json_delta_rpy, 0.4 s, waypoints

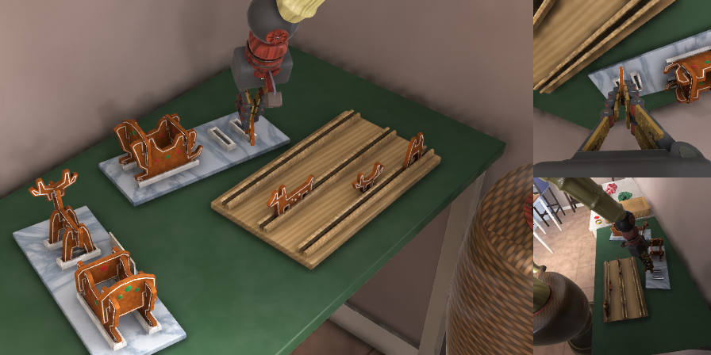R 629 83 95, 32 -22 -92, 56 83 -1, 6. Camera -186 1104 997, 47 -62 -63, -78 -63 4

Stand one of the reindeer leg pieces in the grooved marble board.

{"arm": {"position": {"x": 45.9, "y": 10.3, "z": -5.2}, "rotation": {"roll": 0.2, "pitch": -0.3, "yaw": 16.0}, "grip": 0.06}}
